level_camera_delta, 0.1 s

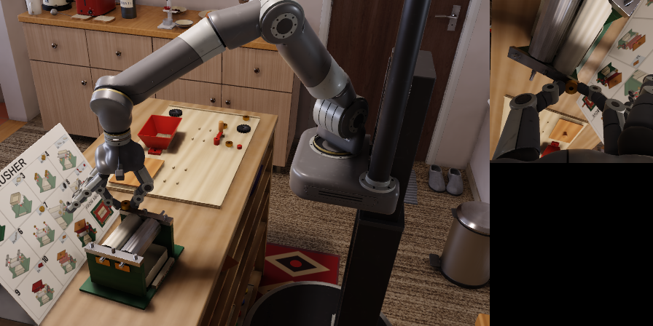R -268 733 969, 0 100 0, -99 0 -16, 19, tips 0 -23 175, 30 124 157, 0 20 177, -30 117 164. Base. Camera 877, 2 53 85, 100 -4 0

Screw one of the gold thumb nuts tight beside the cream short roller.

R500499500500553500485t500519493i500499500m500474488r500505496 B500500500
